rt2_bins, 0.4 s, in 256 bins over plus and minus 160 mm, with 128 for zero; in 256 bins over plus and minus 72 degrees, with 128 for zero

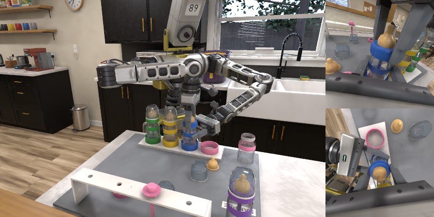R 393 -152 129, 0 0 -100, 68 -73 0, 55. L 394 -160 79, 14 -97 -18, -99 -14 0, 54. Base. Camera 1025 -578 450, -85 42 -33, 45 90 -2

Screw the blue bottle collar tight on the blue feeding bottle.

0 128 128 127 128 129 49 147 128 128 128 128 128 128 142 128 128 128
